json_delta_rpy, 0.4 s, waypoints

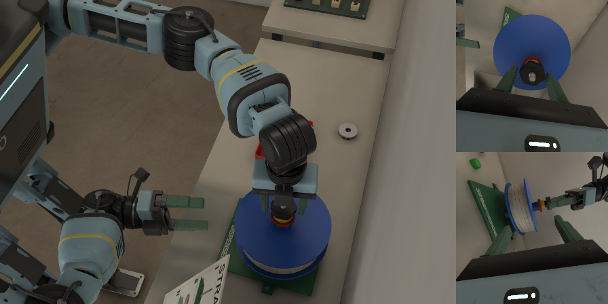R 458 41 121, 97 26 -1, 1 -2 100, 88. L 624 74 186, 1 0 -100, 98 18 1, 57. Base. Camera 717 -392 1020, -23 54 -81, 95 32 -5

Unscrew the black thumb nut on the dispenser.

{"right": {"position": {"x": -0.3, "y": 0.3, "z": 0.1}}, "left": {"position": {"x": 0.3, "y": 0.2, "z": -0.2}, "rotation": {"roll": 0.4, "pitch": 0.3, "yaw": -50.2}}, "base": {"forward": 0.1, "left": 0.2, "turn_left": 0.0}}
